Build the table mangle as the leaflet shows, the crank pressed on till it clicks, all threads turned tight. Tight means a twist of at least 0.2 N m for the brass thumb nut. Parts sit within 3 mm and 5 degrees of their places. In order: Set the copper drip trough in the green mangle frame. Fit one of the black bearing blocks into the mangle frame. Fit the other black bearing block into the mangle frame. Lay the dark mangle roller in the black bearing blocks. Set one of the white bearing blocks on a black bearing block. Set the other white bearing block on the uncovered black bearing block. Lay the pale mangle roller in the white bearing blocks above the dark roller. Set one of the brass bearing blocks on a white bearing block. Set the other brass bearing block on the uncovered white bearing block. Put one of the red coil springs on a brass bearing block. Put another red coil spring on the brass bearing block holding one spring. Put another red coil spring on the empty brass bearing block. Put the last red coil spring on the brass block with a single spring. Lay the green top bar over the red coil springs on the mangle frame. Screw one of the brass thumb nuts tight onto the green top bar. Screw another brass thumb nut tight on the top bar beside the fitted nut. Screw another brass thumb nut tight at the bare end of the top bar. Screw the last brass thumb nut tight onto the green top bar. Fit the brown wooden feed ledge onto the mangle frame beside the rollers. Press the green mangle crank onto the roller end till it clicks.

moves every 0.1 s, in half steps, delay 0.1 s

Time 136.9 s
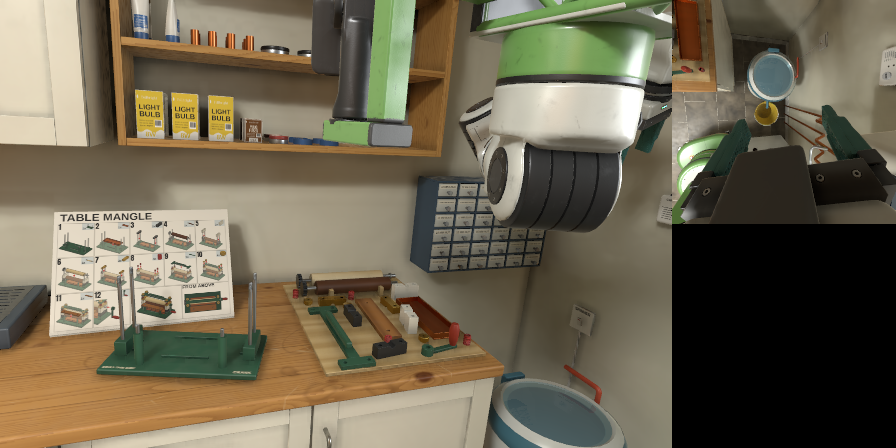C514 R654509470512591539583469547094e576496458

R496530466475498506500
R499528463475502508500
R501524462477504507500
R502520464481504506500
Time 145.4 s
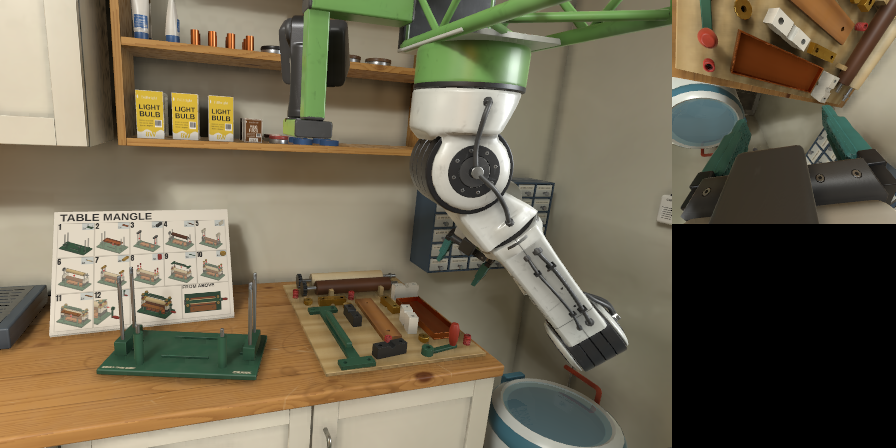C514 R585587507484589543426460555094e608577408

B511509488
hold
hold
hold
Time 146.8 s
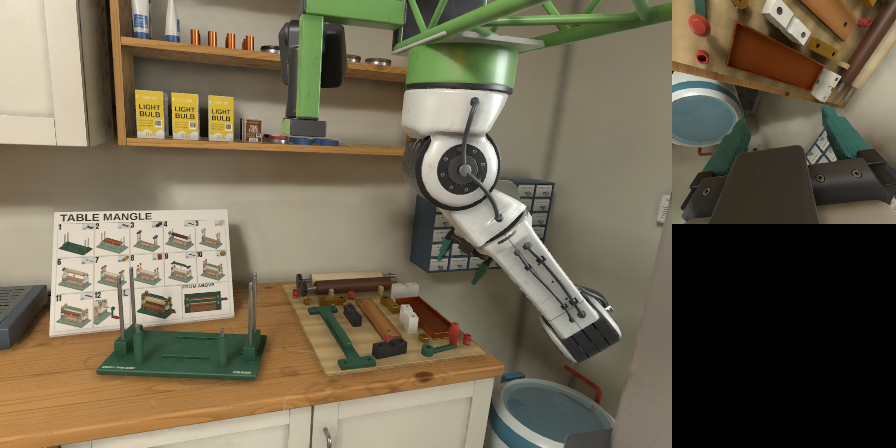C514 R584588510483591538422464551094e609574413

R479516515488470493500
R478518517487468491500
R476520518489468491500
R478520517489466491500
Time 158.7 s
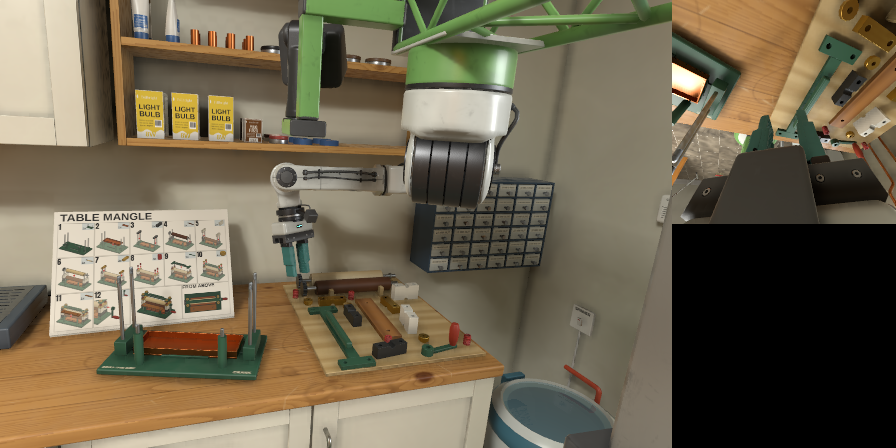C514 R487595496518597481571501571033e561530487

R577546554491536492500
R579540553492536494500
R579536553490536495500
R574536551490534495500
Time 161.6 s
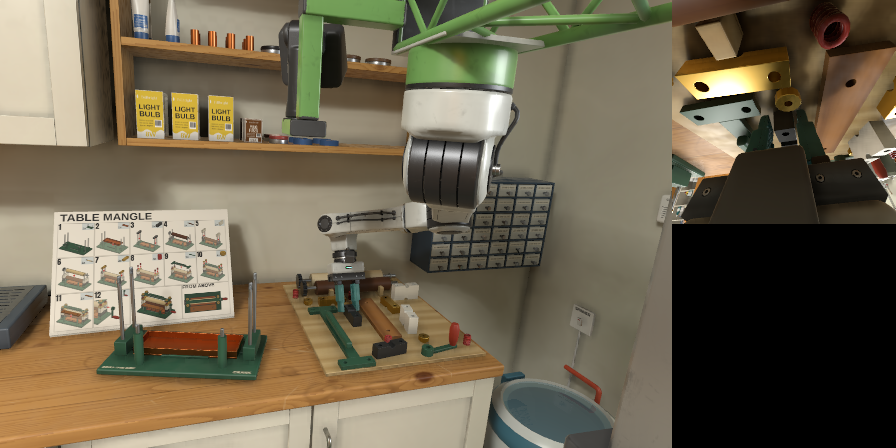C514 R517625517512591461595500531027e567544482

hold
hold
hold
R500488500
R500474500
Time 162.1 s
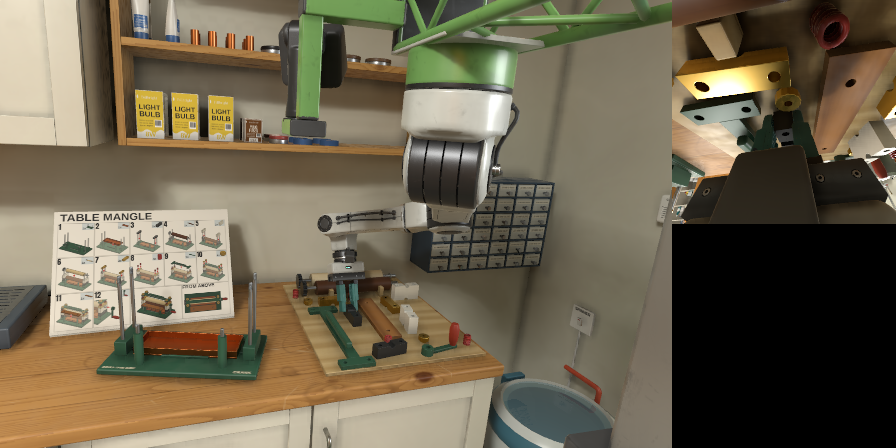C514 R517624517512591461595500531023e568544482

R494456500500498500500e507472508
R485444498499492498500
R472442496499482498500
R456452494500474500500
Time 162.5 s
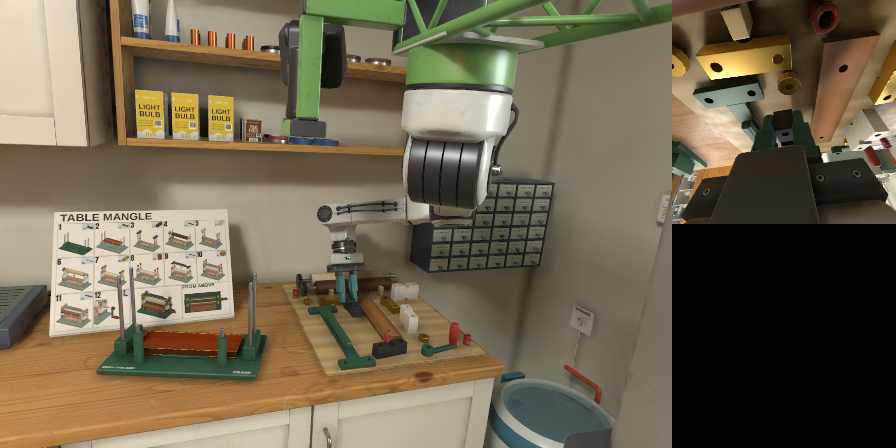C514 R515615517514591462594500535023e567537484

R445466492500468500500
R436476490500464500500
R434482489500462500500e438482517
R436482488500460500500
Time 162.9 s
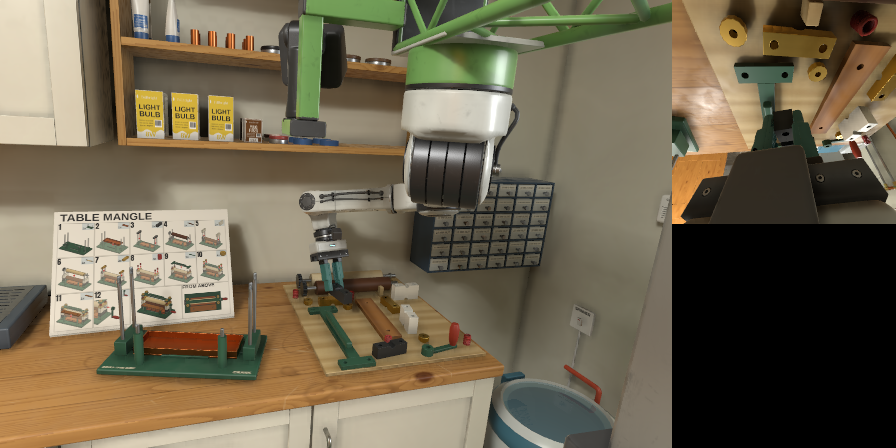C514 R503608515523591467582500557023e556534487

R438482488500460500500
R437484486500462500500
R437484486500462500500
R438484483500460500500e439482506
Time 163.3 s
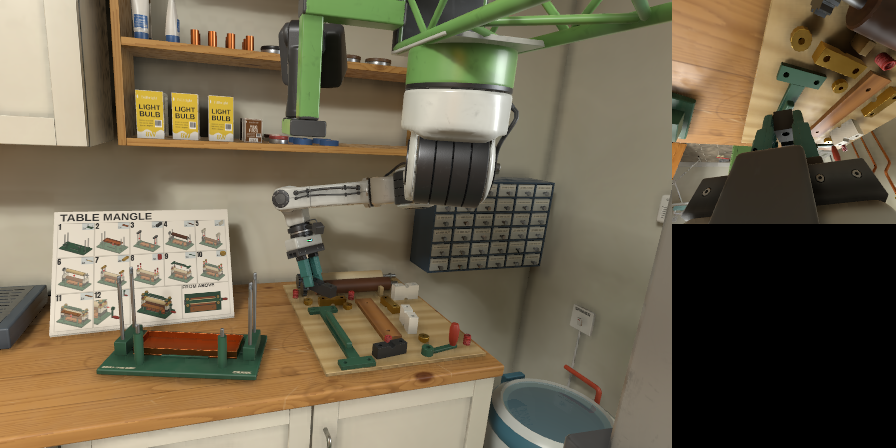C514 R489605512532591475563500578023e544532489

R440486481500460500500e437464507
R440488481500462500500e439462504
R440490481500462500500
R441494478500462500500
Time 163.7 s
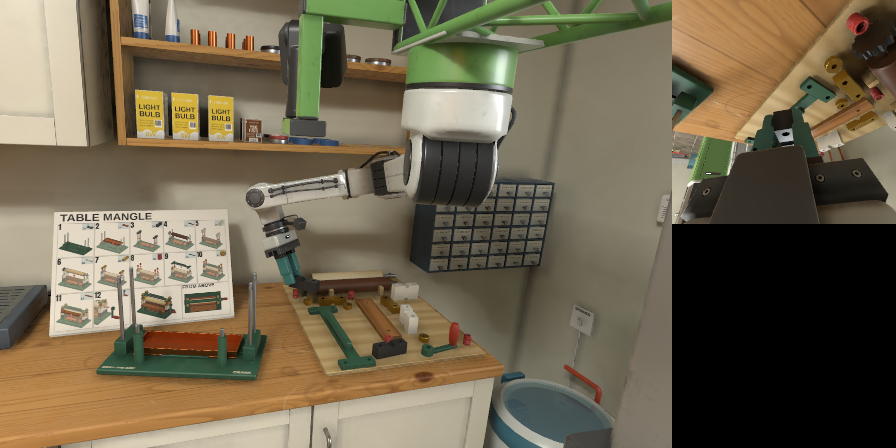C514 R476602509538591485538500593023e531526490

R442502476500460500500
R442510476500460500500
R444516473500462500500e446504487
R444516473500462500500e445502485
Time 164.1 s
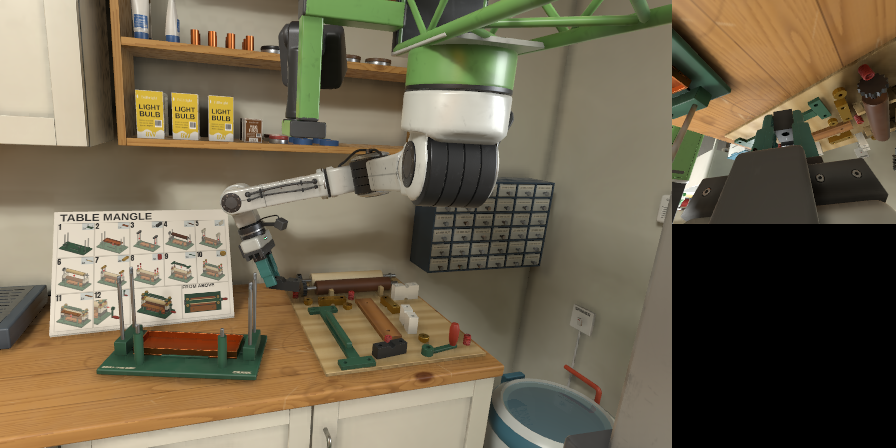C514 R464603504541591496509500600023e519526487

R444508473500460500500e447502485
R445496471500460500500e456498486
R446476466500462500500e461482489
R446458466500462500500
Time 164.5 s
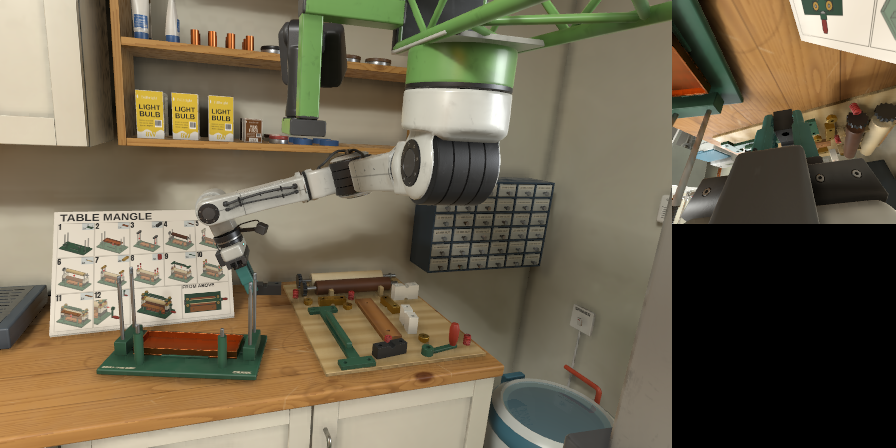C514 R453605498540591507483500599023e512526485

R446448466500460500500
R448442466500460500500
R448446461500462500500
R448454461500462500500e464468486
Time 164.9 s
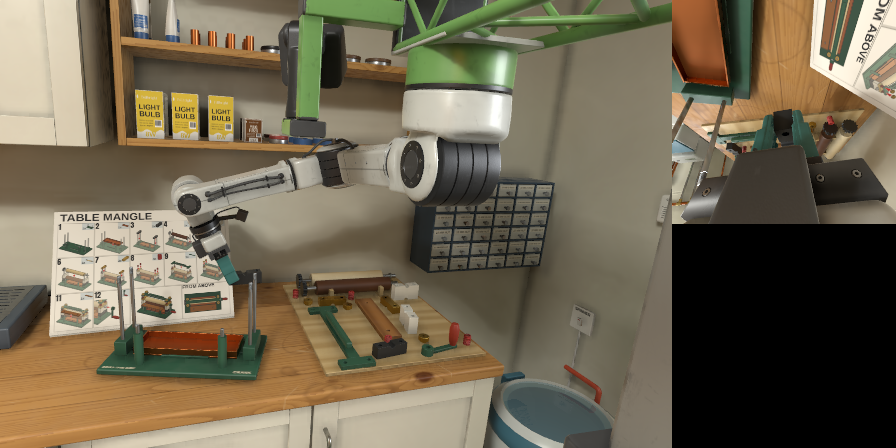C514 R440593490536591520452500588023e502519482

R450466459500460500500e464472484
R452474458500460500500
R451480456500462500500
R451482454500462500500
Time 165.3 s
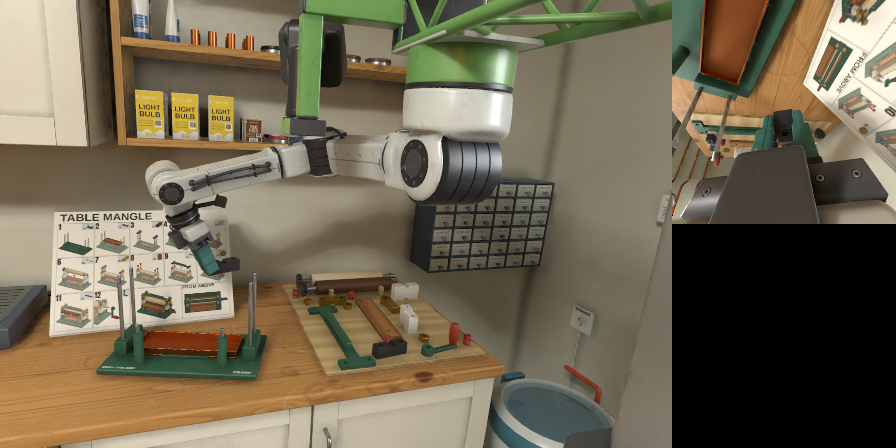C514 R430586481529591529429500570023e495514478

R452482452500460500500
R454482451500460500500
R453482449500462500500e466482479
R453482449500462500500
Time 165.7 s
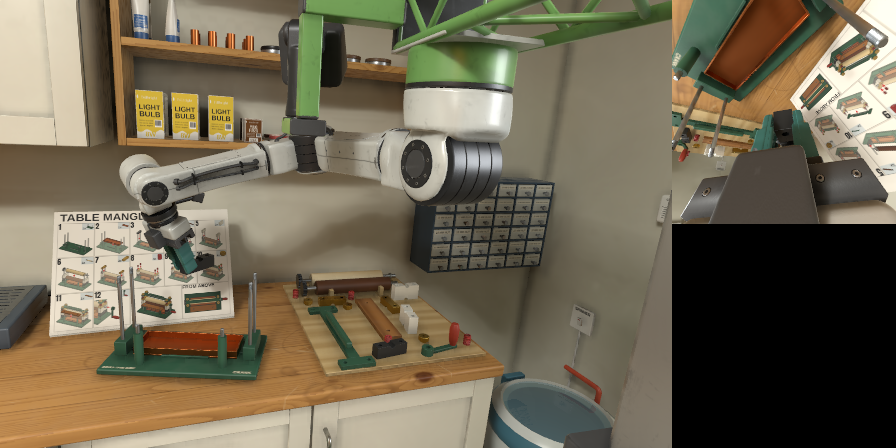C514 R419583471519591536412500547023e488512474

R456482446500460500500
R458482444500460500500
R458482444500462500500
R460482445500464500500
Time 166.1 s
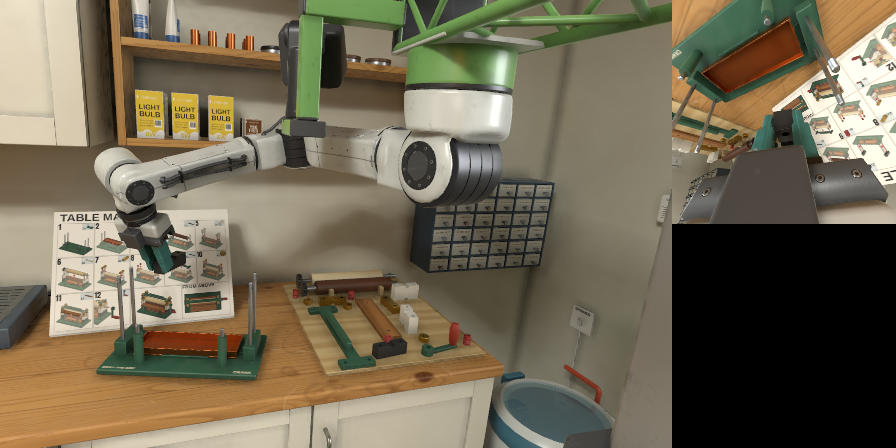C514 R410579460508591540402500520023e482510469

R466486452500470500500
R474490464500476500500e485488486
R485492479500486500500
R495496489500494500500
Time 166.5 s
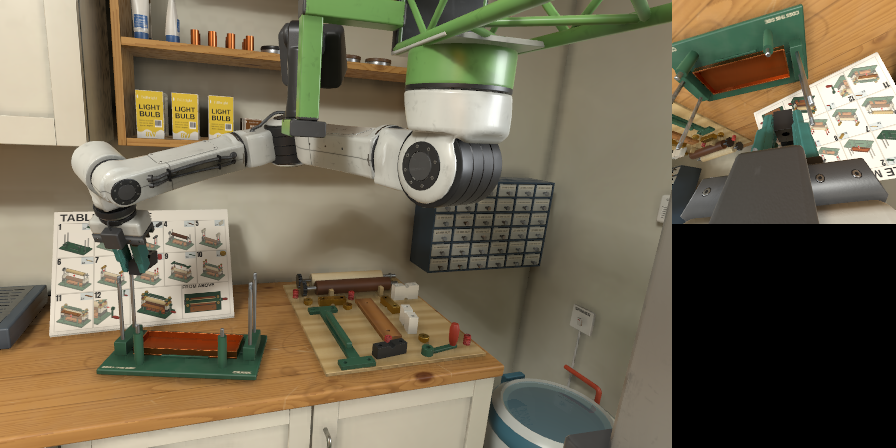C514 R403577451500591541400501499023e478508466

R498498494
hold
hold
hold
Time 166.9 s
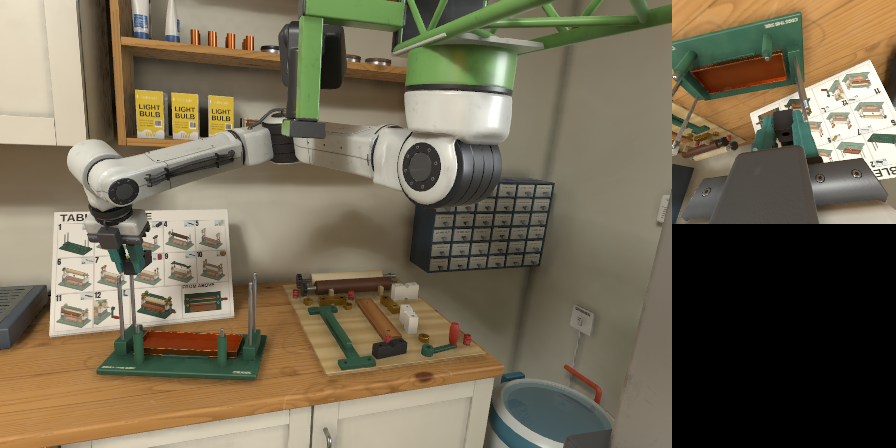C514 R403576450500591541400501498023e478508466

R485502507
R471504509
R465504509501498502500
R467504510
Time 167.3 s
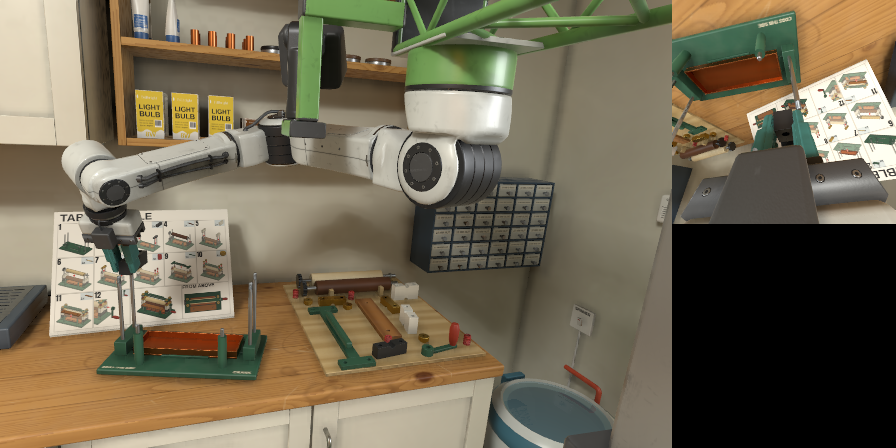C514 R398577451499591541400500497023e475509463

R476504510
R484506503
R494514500
R500524500
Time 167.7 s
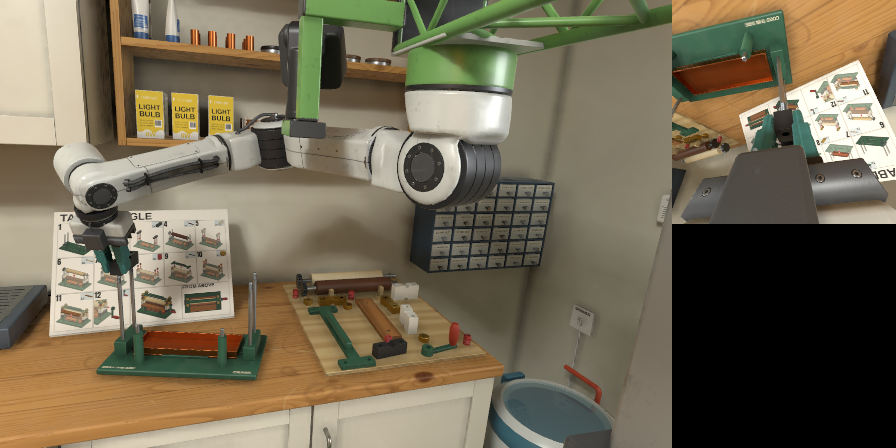C514 R394579452499591541400500497023e473511461

R500528500
R500526500e497510497
R500516500
R502506499498500501500
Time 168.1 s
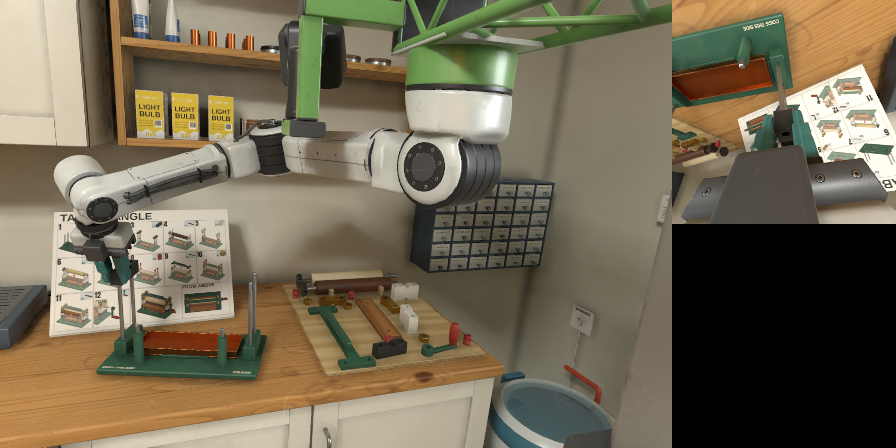C514 R394584452499591542400500497024e473513461

R502506499
hold
hold
R502496499
R502490499
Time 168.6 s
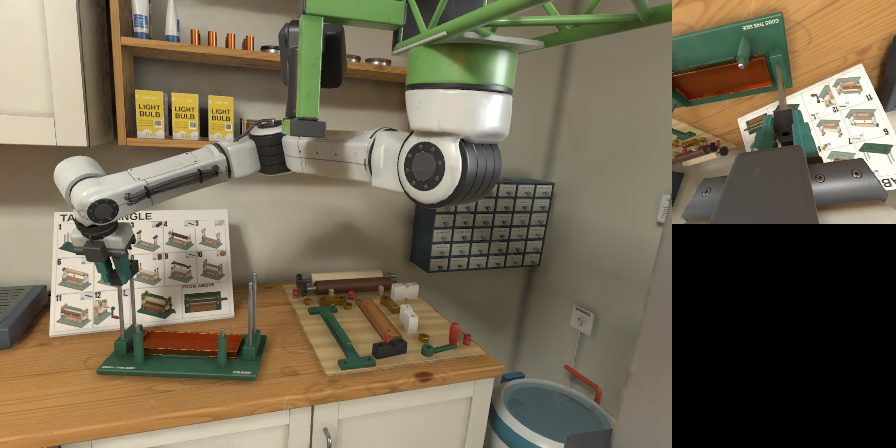C514 R394584452498591542400500497023e473513461

R500488500
hold
R500506500
R500514500
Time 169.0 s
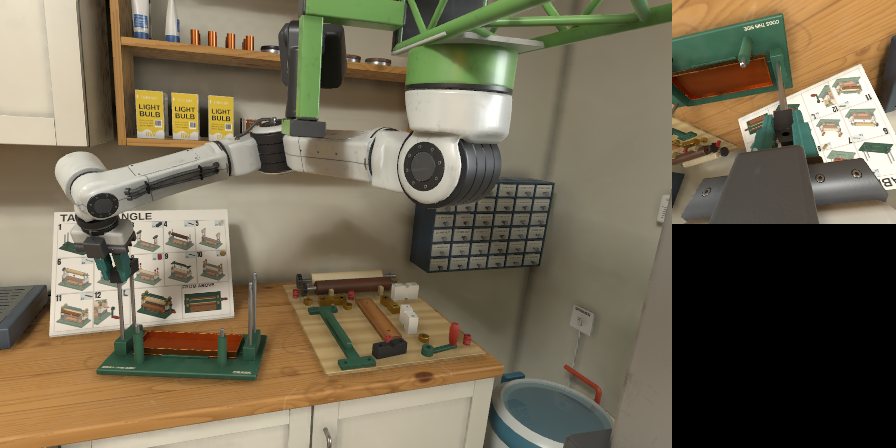C514 R394583452498591540400500497023e473513461

R502512499
hold
hold
hold
R500510500
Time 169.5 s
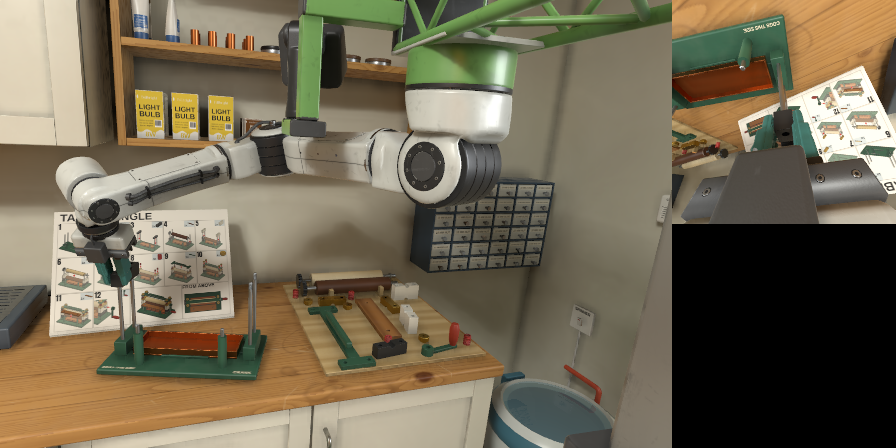C514 R394584452498591541400500497023e473514461

R500524500
R500548500
R500566500e493534490
R499580498e491540486
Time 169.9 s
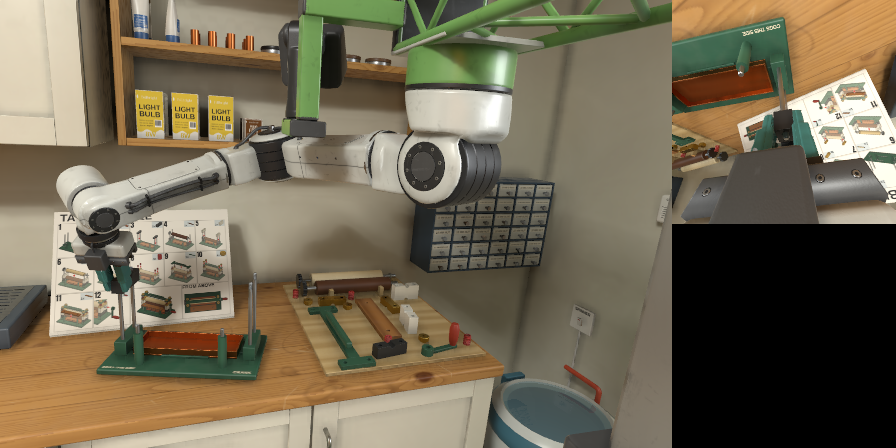C514 R394590453498591540400500497023e473517460

R499580498e493546485
R502580499e495548485
R500572500e497542484
R499552498
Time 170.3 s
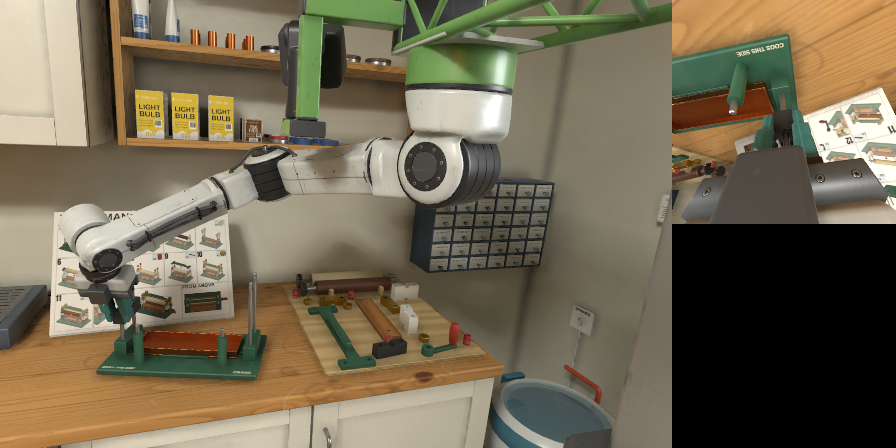C514 R394609452499592540400500497023e471529456

R500532500500500500511
R500514500
hold
hold
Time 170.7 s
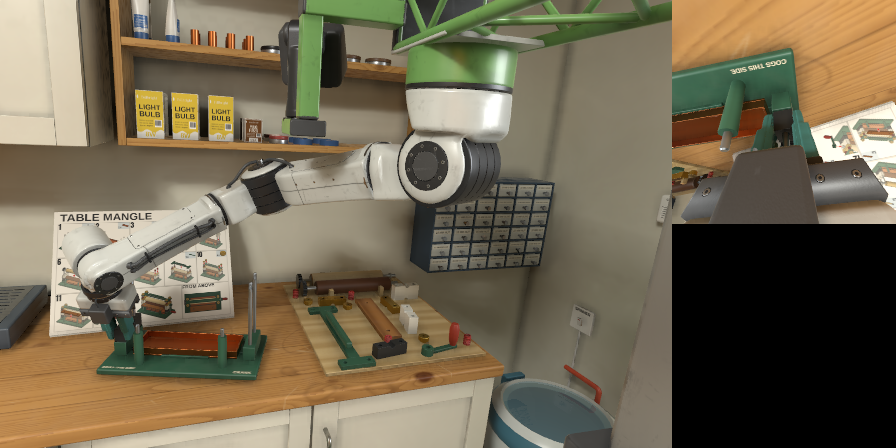C514 R394615452499591540400500497023e471531455

R502500499
hold
hold
hold
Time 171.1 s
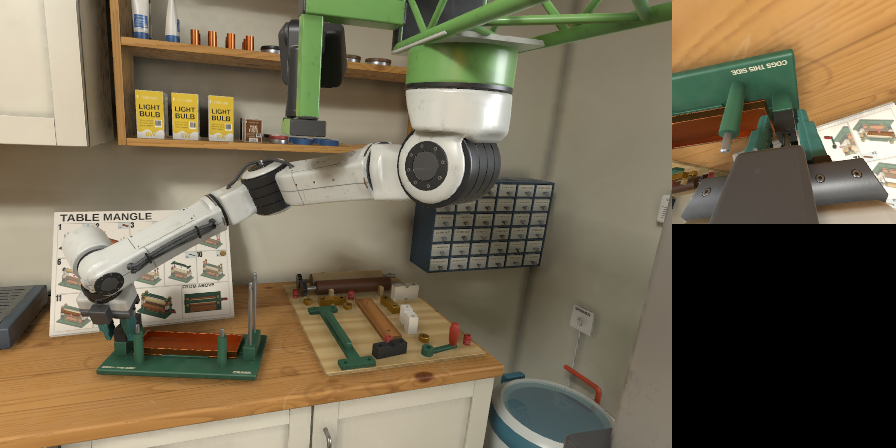C514 R394615452499592540400500497034e471532455

R500488500
R500474500
R500450500
R500428500e503456516
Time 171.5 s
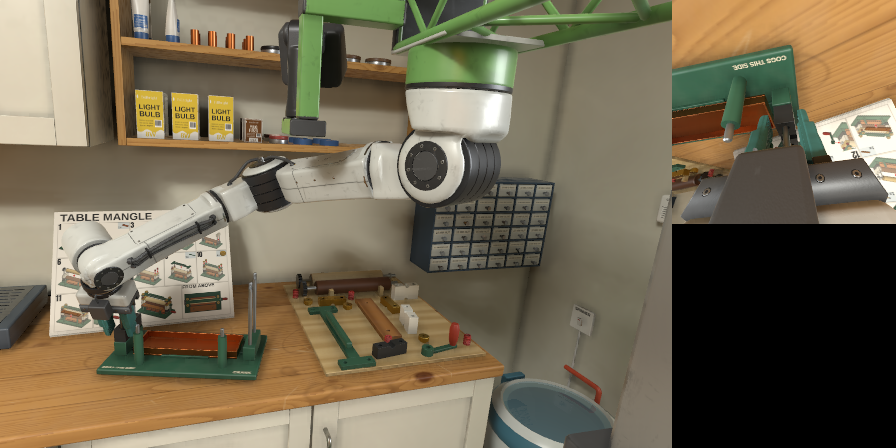C514 R394610452498591540400500497034e472529457

R500408500e503442518
R500394500e508436519
R502390501e505436515
R505394503e507438515
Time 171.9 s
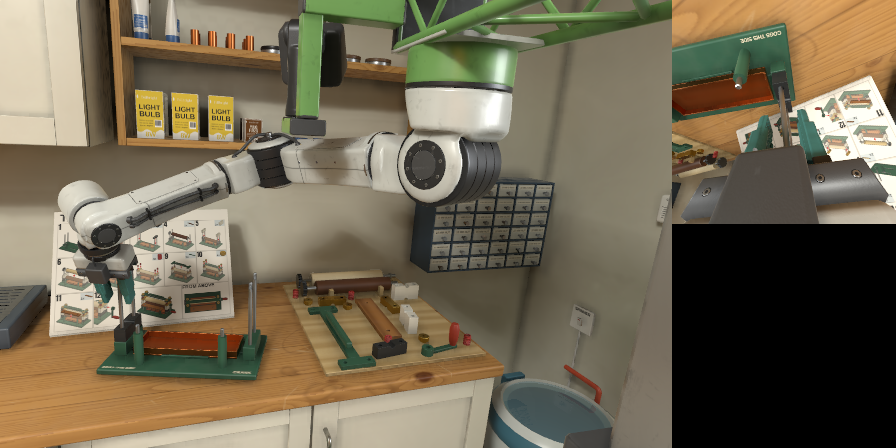C514 R394589453498591540400499497034e473516461

R517412509500504500500
R536430521502510499500
R558458532502516499500
R577482541500520500500e554482548
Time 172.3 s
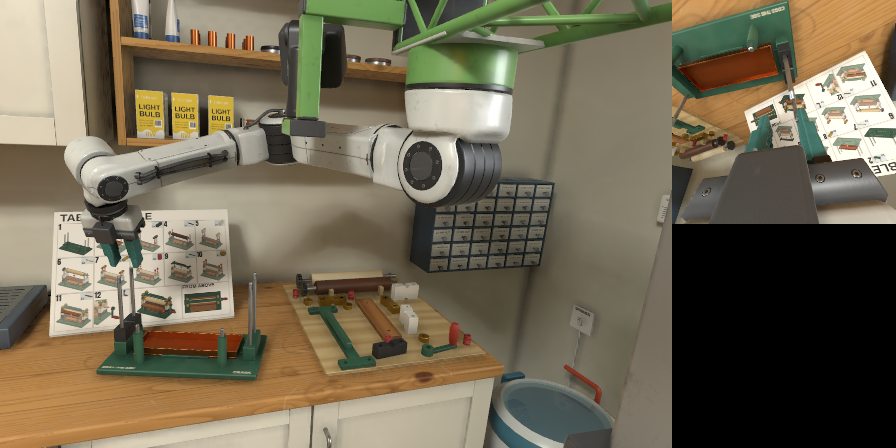C514 R401574456501591541400499503034e479507467

R592500549499522498500e566486553
R601504549501524498500
R603508544502526499500
R606508539502526499500
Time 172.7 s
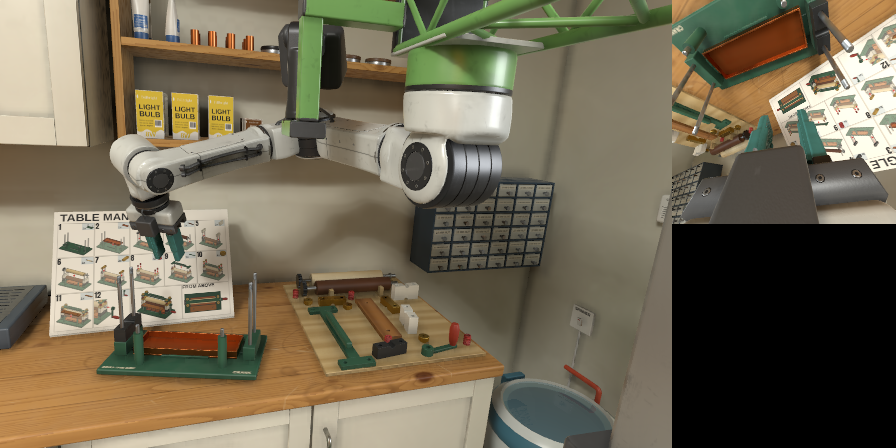C514 R422574466508591541402499521034e494505478

R607508534501526498500e579494541
R608508532501526498506e580492536
R609508529501526498500e583496533
R610510525501526498500e581476525
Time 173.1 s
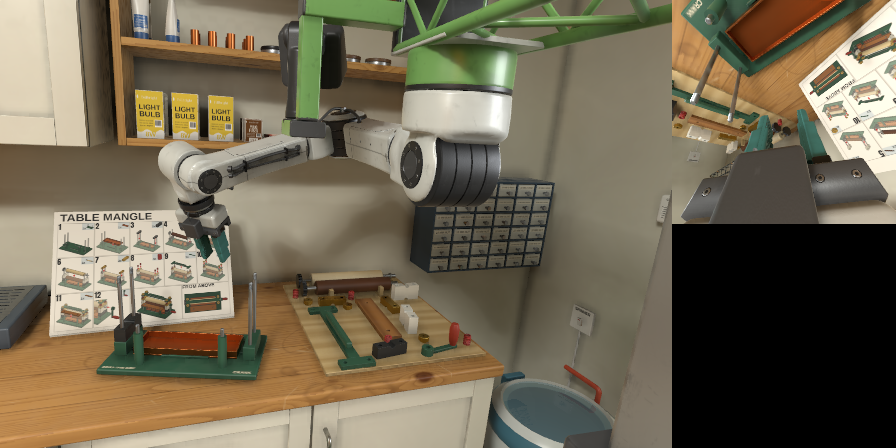C514 R445576474516590540408500539034e512505486

R611512521501526498500e577464518
R610512519502526499500e580472515
R608520513500526500500e584490514
R607530507499526498500
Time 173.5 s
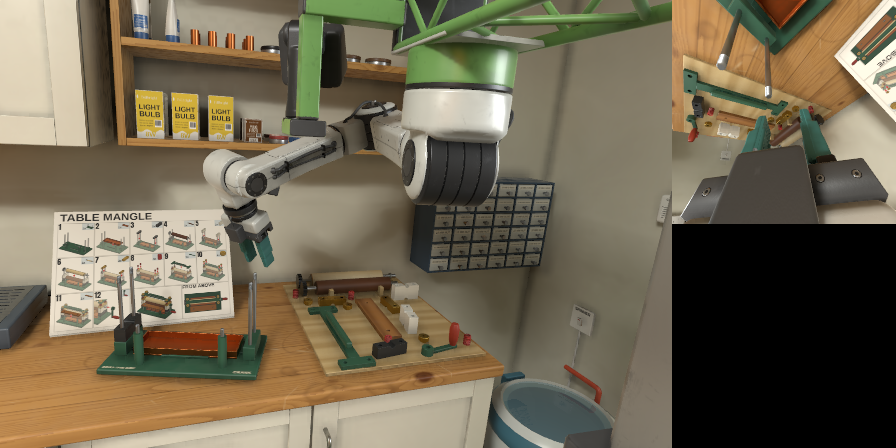C514 R469579477524590537417499555040e529500490

R602538500501524498500
R601544496501524498500
R600550492499524498500
R600552490499522498500
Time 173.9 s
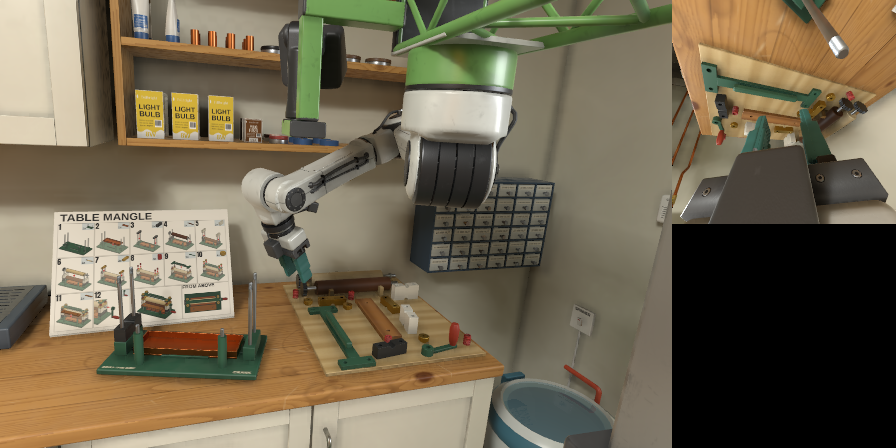C514 R490589477531589532428500570040e546505491

R598552487501522498500e572528497
R597552483502522499500e571524493
R596552479502522499500
R597552477499522498500e584544481
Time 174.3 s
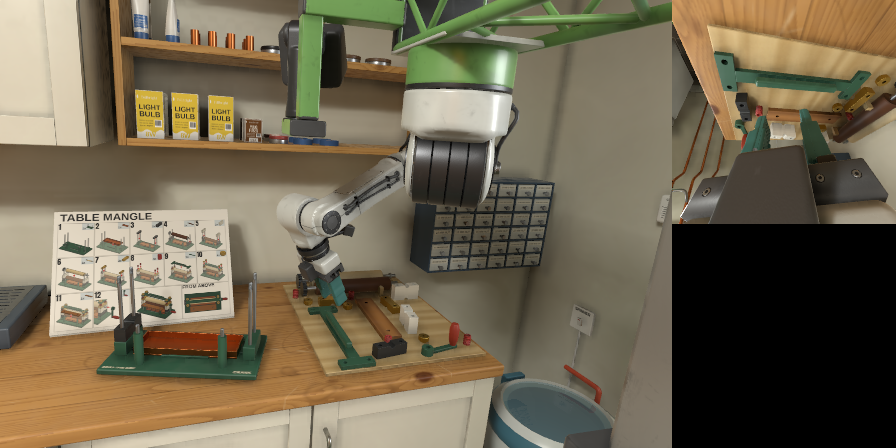C514 R511600474536589528440499580040e561511489

R594550473499522498500e582552475
R590546474501520498500e592560466
R577540477501516498500e609606439
R561530479500514500500e608616423
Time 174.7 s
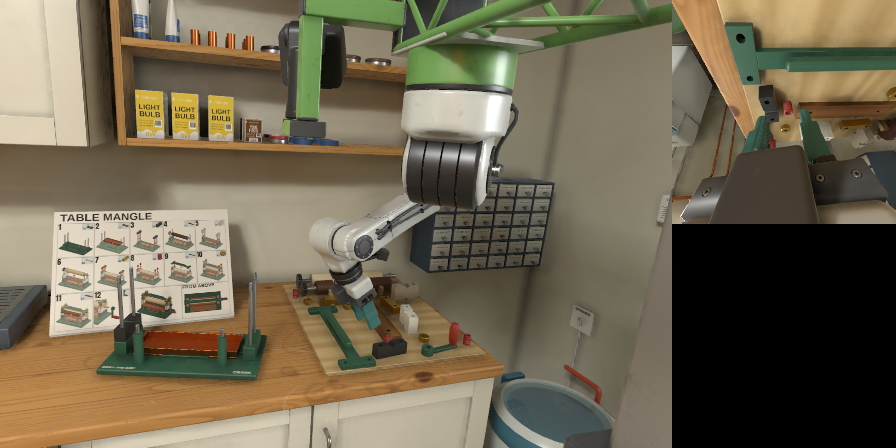C514 R530610468541588522453500588040e582527481

R536518487500508500500e563574445
Re519526480
hold
hold
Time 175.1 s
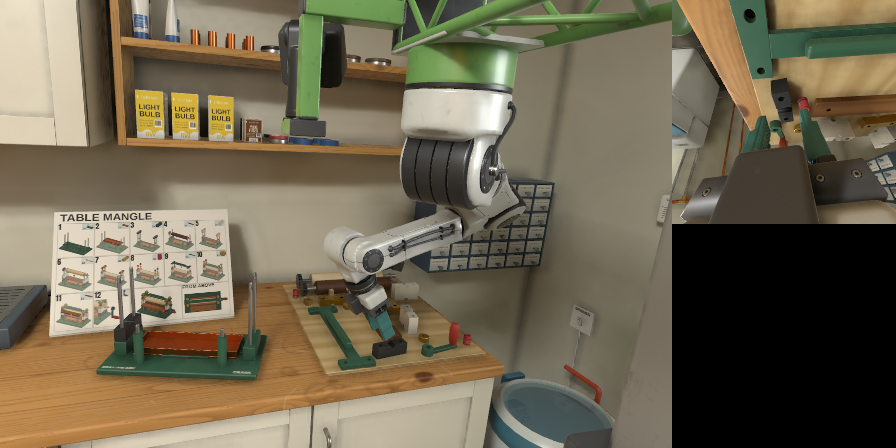C514 R535612467542589520456500590040e590536474

hold
R500502500
R500506500
R500514500500502500500
R500520500
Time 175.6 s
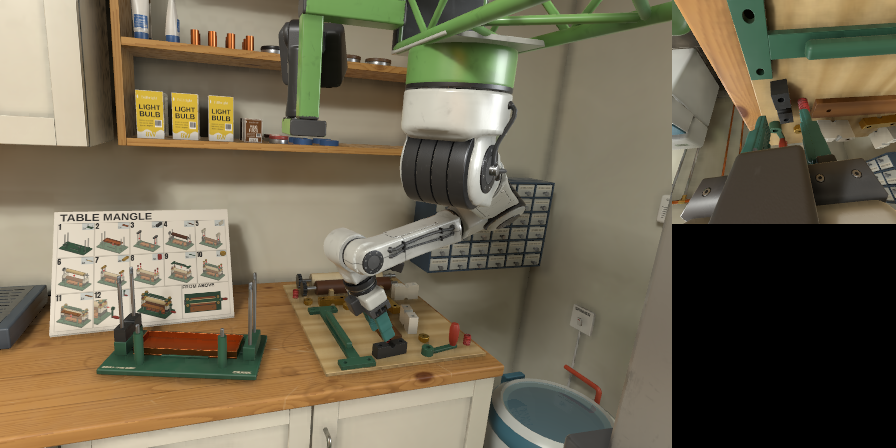C514 R535614467542588520456500590040e590537474

R499526498
R499532498
R500532500502500499500
R500530500
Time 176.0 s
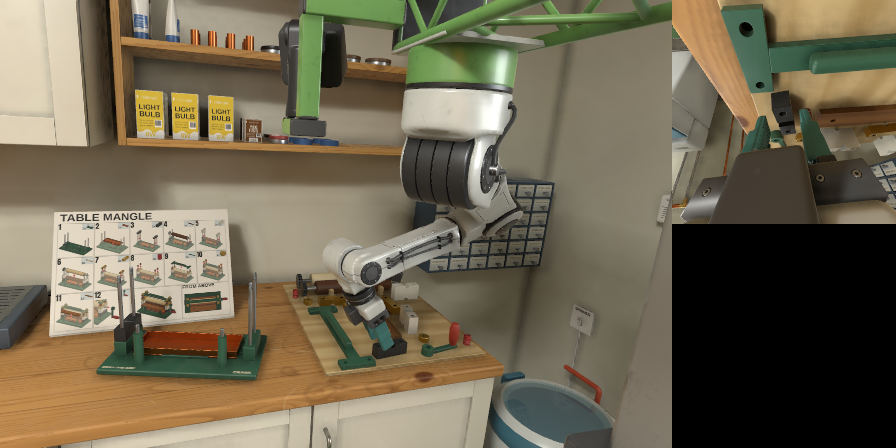C514 R535620467542588521457500590040e589540473

R500526500
R500522500
R500512500
hold
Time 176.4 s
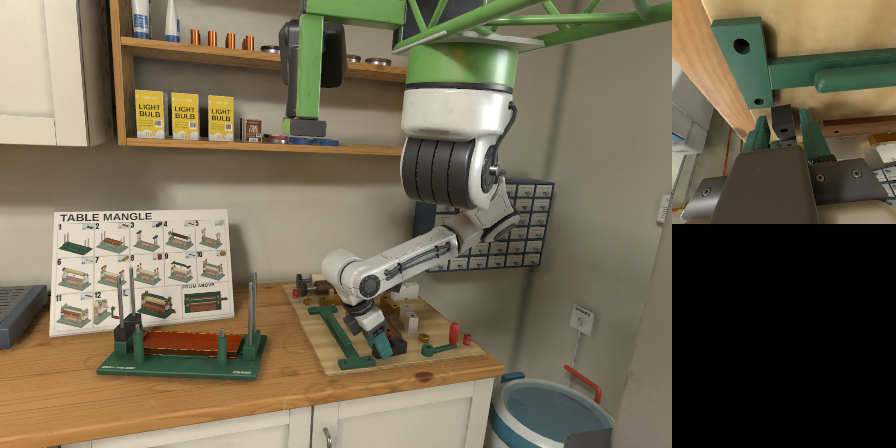C514 R535625467542588521457500590040e588543473

hold
R502498499500500500472
hold
R500500500
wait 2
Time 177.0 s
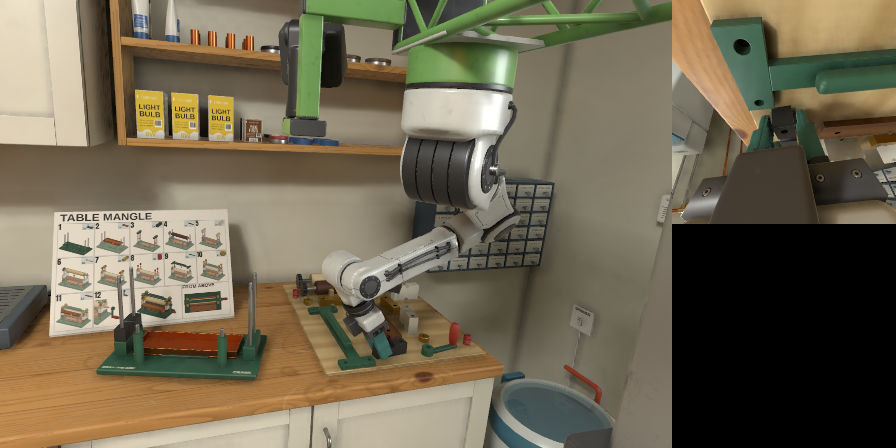C514 R535625467542588521457500590024e588543473

hold
hold
hold
R500488500
R500474500
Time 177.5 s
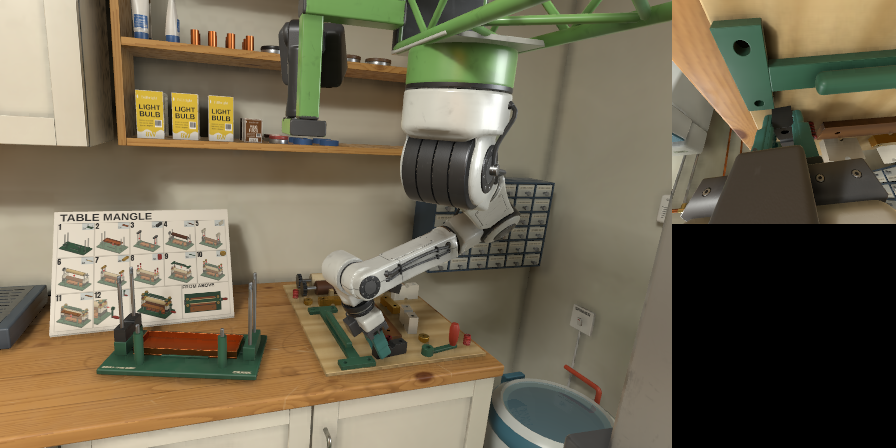C514 R535625467542588521457500590023e588542473

R496454501
R487436506500496500500e496464516
R472428517500488500500e472430540
R452428529499482498500e453424550
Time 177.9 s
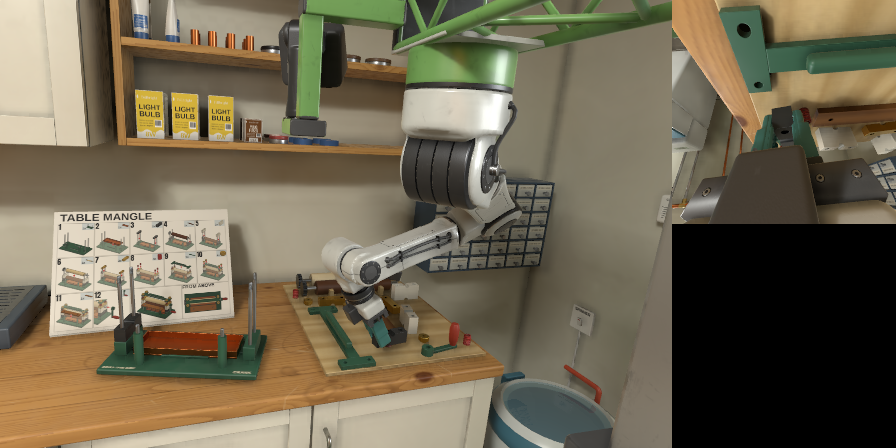C514 R533614468542588522455499589023e586534477

R430438538499474498500e435440547
R417446542500468500500e420432545
R409450538500464500500e419430542
R407450531500462500500e421448530
